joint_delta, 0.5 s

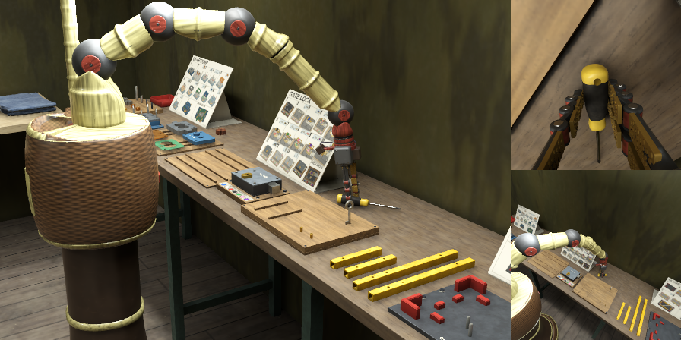R joints 12 60 23 53 -6 36 28, 795 -173 20, 12 -9 -99, 57 82 0, 32. Torso joints 410. Base. Camera -19 -1983 801, 25 91 -33, 96 -27 -1

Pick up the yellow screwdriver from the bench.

R503395504566505533491478 B500500500
